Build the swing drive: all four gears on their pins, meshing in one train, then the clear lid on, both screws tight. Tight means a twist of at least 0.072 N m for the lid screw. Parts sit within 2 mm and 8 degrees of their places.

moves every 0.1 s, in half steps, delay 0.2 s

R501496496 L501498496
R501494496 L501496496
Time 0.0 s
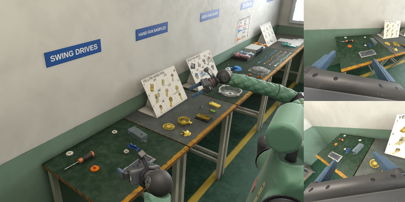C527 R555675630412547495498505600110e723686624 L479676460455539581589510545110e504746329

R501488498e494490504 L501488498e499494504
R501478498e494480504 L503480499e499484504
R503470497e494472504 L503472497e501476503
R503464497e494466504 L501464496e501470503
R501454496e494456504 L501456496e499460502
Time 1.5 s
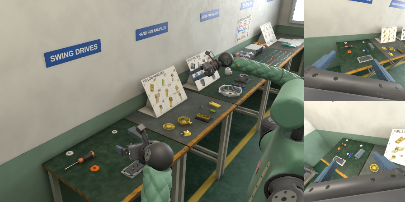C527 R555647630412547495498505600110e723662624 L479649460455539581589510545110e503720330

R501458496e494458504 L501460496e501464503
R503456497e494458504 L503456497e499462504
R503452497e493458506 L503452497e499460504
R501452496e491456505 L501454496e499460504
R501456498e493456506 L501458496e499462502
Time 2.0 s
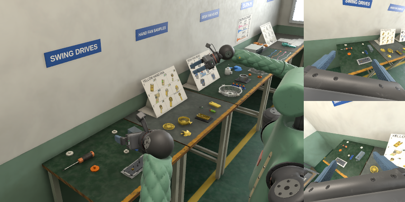C527 R555636630412547495498505600110e723650624 L479638460455539581589510545110e503709330

R501460498e494460504 L501462496e501464503
R501456496e493458506 L501456496e499462504
R501454496e493456506 L501454496e499460504
R503452497e493456506 L501454496e499460504
R503454497e493458506 L503456497e499460504
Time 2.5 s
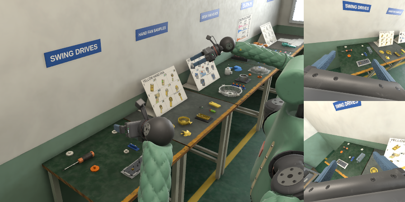C527 R554624630412547495498505600110e723639624 L479626460455539581589510545110e503698330

R501454496e493456506 L503456497e499460504
R501456496e493456506 L501456496e499462504
R501456496e493460506 L501456496e499462504
R503456497e493458506 L501456498e499460504
R503460497e494456504 L501462498e502464501
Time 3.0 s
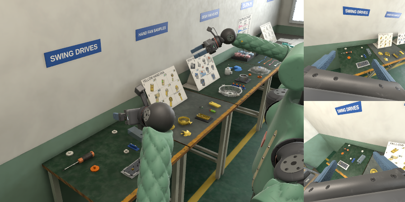C527 R555613630412547495498505600110e723627624 L479615460455539581589510545110e504686330

R501470496e497460503 L503472497e506472500
R501476496e494470504 L504478495e504482501
R503484497e493486506 L501486496e499492504
hold
R501494498
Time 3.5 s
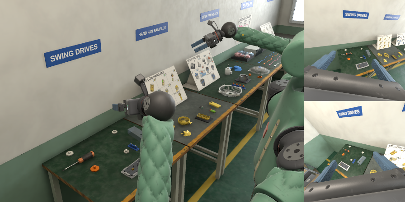C527 R555605630412547495498505600110e724617623 L479607460455539581589510545110e505677329

hold
hold
hold
B502500499
B508498495
B516496488
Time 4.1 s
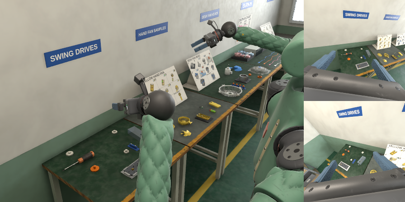C527 R555605630412547495498505600110e723617623 L479607460455539581589510545110e504676330

B524495483
B532494478
B537492475
B539491472
B539491473
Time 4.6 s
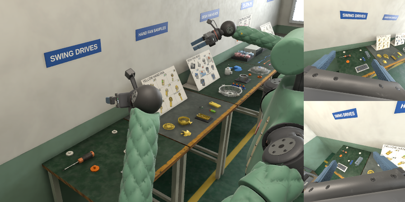C527 R554605639412547500503505600110e722616625 L470607473459539583591510540110e489677342

B538492474
B532493477
B527494481
B519496487
B509498493
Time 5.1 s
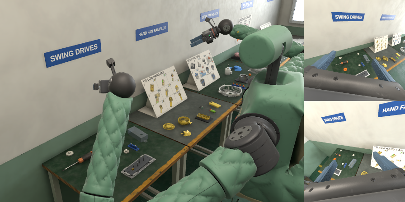C527 R555605657412547509513506599110e722617625 L455607501468539586595510531110e461676367

hold
hold
hold
hold
hold
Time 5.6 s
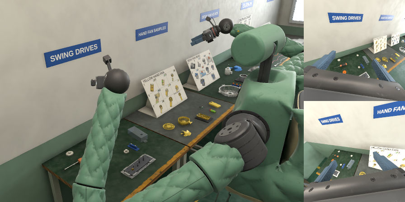C527 R556604661412546511515505599110e722617625 L453606507470539587595510529110e454676374

L498500499
hold
hold
hold
hold
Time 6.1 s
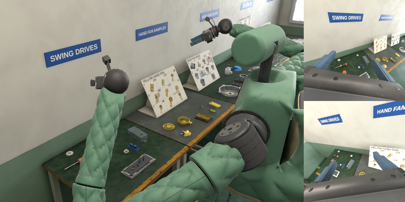C527 R555605662412547511515506599110e721617626 L452607507470539587595510529110e454676374

R499498497
R494502498
R491506496499500497500
R488512493498498495500
R482518491498498493500
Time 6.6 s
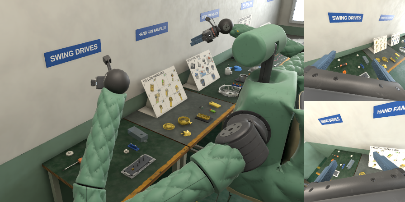C527 R555605661412547511515506599110e720616627 L452607507470539587595510529110e454676374

R478524491498498493500e469498529
R473528492497498490500e465506535
R468534489495498490500e459500538
R462542487496498488500e456500541
R459548484497498486500e448500544
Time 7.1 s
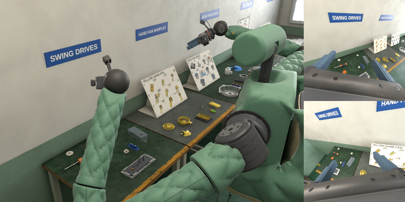C527 R549611660415553508514507599110e715616632 L452607507470539587595510529110e454676374

R456552481495500485500e440504548
R454556480496500483500e440508549
R452560479498498484500e433508549
R450566474496498483500e426512551
R451568472497500481500
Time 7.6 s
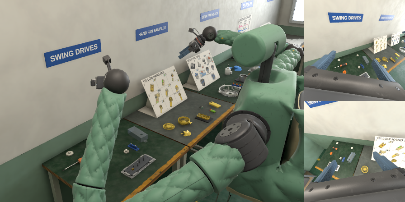C527 R537626657423564505514509599110e703617642 L452607507470539587595510529110e454676374

R450574469497500481500
R449576465497500481500
R451580461498500482500
R450582459498500482500
R452580458498500482500
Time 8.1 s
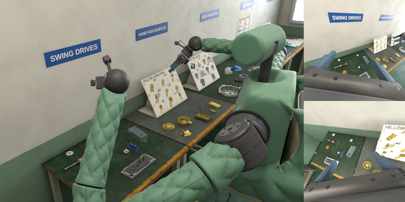C527 R523647650435576501514511598110e684620654 L452607507470539587595510529110e454676374

R454582454500502483500
R455584450500502483500
R458580447500502485500
R462580444501504486500
R463578440501504486500e404564516
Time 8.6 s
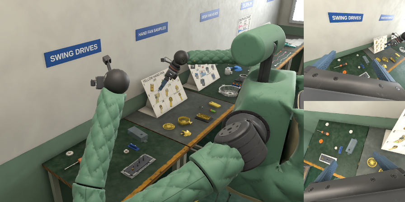C527 R509671638449586501517509598110e661630664 L452607507470539587595510529110e454676374

R466576439503504488500
R467576437502504490500
R470568439502504490500
R473566438504504491500e415564497
R476562435503504493500e422570491
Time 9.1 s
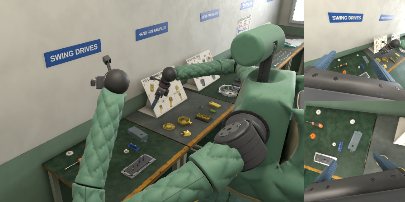C527 R498694623460592503521506598110e638645667 L452607507470539587595510529110e454676374

R478556435502504494500e428568487
R480554436502504494500e430562486
R485550440501504496500e436558481
R487544441501504496500e440558478
R488538444501504496500
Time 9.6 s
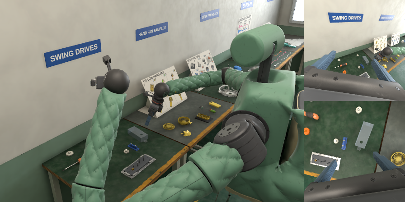C527 R491711606467594506526502597110e619661665 L452607507470539587595510529110e454676374

R489536446501504498500
R493530452502504501500
R494526455503504499500e461544478
R496522462501504498500e466542478
R496518466e472534483
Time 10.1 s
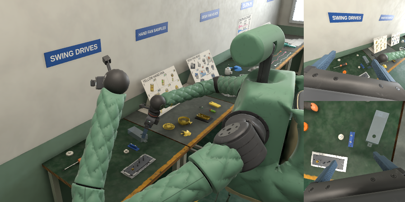C527 R488723591469595509529501596110e607674660 L452607507470539587595510529110e454676374

R496514471500502500500
R498510478
R500508483500502500500
R502504490
R501500496
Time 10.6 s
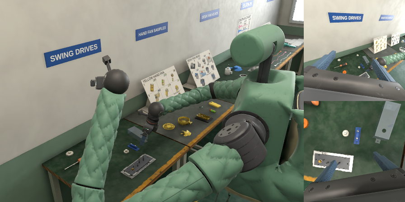C527 R486728582471595510532500595110e600682656 L452607507470539587595510529110e454676374

hold
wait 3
R503496499
R504494500
hold
hold
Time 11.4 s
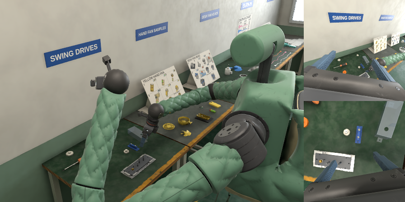C527 R486729581471595510533500595110e599683655 L452607507470539587595510529110e454676374

R487500501500500500460
R468504505501500503460
R449508510501498503460
R430512513
R419516513501498503460
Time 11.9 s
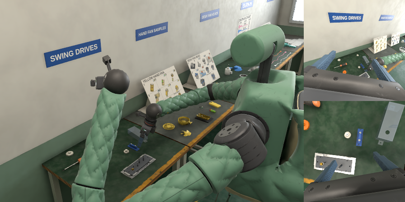C527 R481730582470595510532500595100e597683655 L452607507470539587595510529110e454676374

R418522513500498504460
R435534511501500503478
R458544509501500503500
R479542505
R497530503
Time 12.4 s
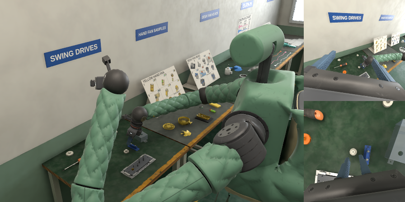C527 R461738586469594510531500595028e585687649 L452607507470539587595510529110e454676374

R503516499
hold
hold
hold
R498506499
R494516498500498500500
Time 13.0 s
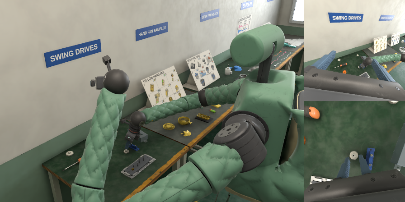C527 R459744586468594510531500595028e584691647 L452607507470539587595510529110e454676374

R492520499
R491520501
R494518500
R497514501
R499506502
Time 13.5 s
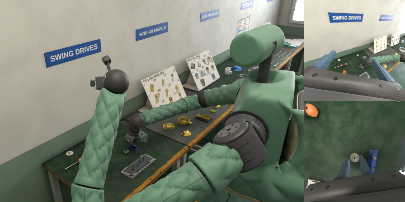C527 R457748586468594510530500595028e583693646 L452607507470539587595510529110e454676374

hold
hold
R503496499500500500481
hold
hold
hold
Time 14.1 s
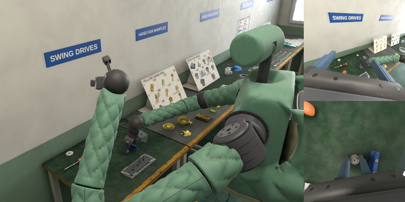C527 R457751586468594510530500595028e583693645 L452607507470539587595510529110e454676374

R502496501
R502480501500500500496
R503460499
R503434497e486474509
R506420490500498500500
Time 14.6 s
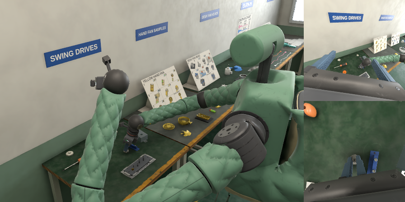C527 R457748586468594510530500595012e583693645 L452607507470539587595510529110e454676374

R516432459500494500500
R527452427500492500500
R534478408500490500500
R536492402500488500500
R537498401500486500500
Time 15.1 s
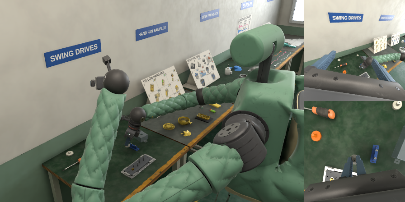C527 R461732575467594509526500597012e579688647 L452607507470539587595510529110e454676374

R538502403500486500500
R532516418500490500500
R525532437498492499500e481526473
R515538463e491520484
R507532488
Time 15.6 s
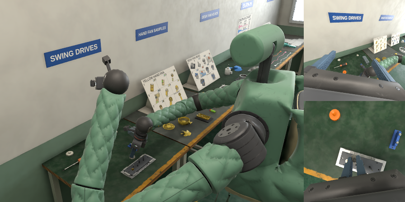C527 R469735550467594505515500599012e573695640 L452607506470539587595510529110e454676374

R505518498
hold
hold
hold
R500506500502504501500
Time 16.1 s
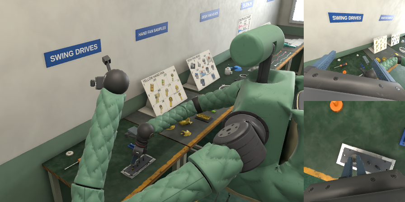C527 R471741546467594504513500599012e572698638 L452607507470539587595510529110e454676374

R502514501502508501500
R502518501500506500500
R501518503
R502518501
R502516501
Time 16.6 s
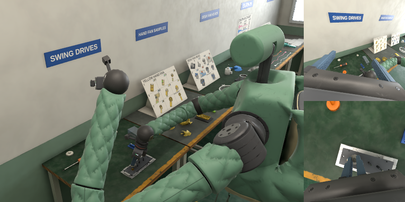C527 R470744546467594506517500598012e572700637 L452607506470539587595510529110e454676374

R504508500
hold
R502500501
R502500501
R502500501500500500514
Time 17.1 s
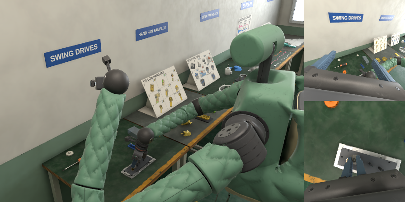C527 R470747546467594506517500599012e573701636 L452607506470539587595510529110e454676374

R502500501500500500509
hold
hold
R504496501
R502480501
R500460506500502500500
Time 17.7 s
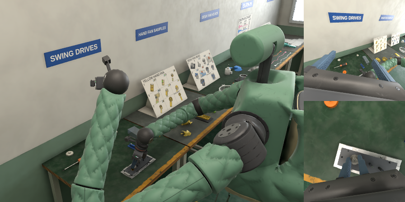C527 R470747546467594506517500598021e573701636 L452607506470539587595510529110e454676374

R492440525499504502500
R483436549499506502500
R473456575500508500500
R465480596500508500500
R462494603502510501500e518470526
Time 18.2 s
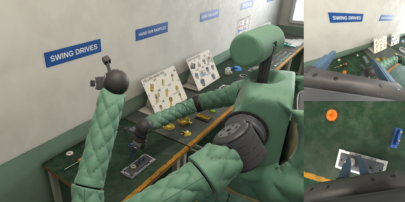C527 R467735554466594507521500598021e573696639 L452607506470539587595510529110e454676374

R462496603501512503500e515472523
R460496602501512503500
R462498601500510500500
R462496601499510502500
R462496601501510503500
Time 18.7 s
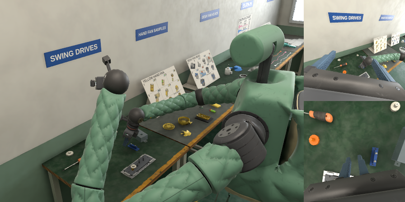C527 R456734582467594511530499595021e578688647 L452607507470539587595510529110e454676374

R462496601501510503500
R460496602501510503500
R463498599501512503500
R462496603501512503500
R463496599501510503500
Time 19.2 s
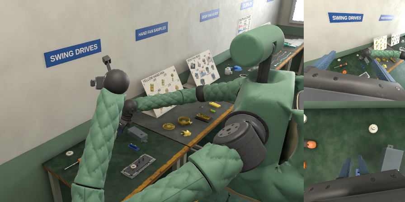C527 R445734611467593514540500592021e581684650 L452607507470539587595510529110e454676374

R463500595501510503500
R467516584501510503500
R474534565502508501500
R486540540502504501500
R497534514e485510488
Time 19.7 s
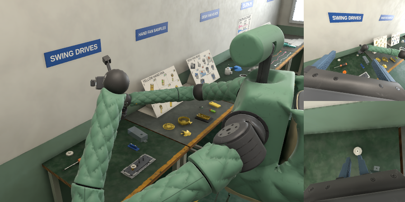C527 R435737636467593518548500588021e578682650 L452607507470539587595510529110e454676374

R502520501
hold
hold
hold
R500508500500500500505
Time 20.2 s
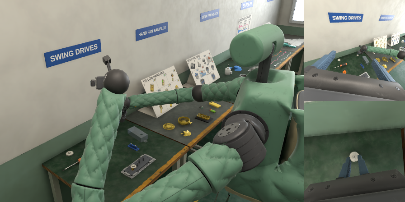C527 R433743640467593518549500587021e577683649 L452607507470539587595510529110e454676374

R498518499
R496520499
R494520498
R496518500
R497514501
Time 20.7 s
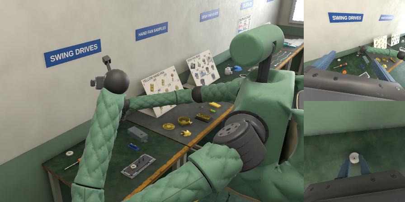C527 R432748640468593518549500587026e576684648 L452607507470539587595510529110e454676374

hold
hold
hold
R502498501500500500483
hold
hold
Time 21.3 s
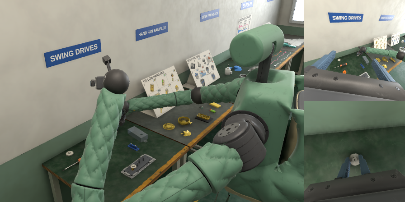C527 R432751640467593518549500587026e575686647 L452607507470539587595510529110e454676374

R503496499500500500496
R503486499
R503470499
R503446497
R502422494
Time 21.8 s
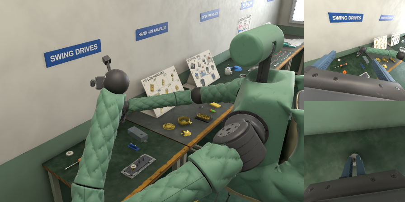C527 R432750640468593518549500587012e575686647 L452607507470539587595510529110e454676374

R511422477500496500500
R528440445500492500500
R541466424500490500500
R546484411500490500500
R546496404498490499500
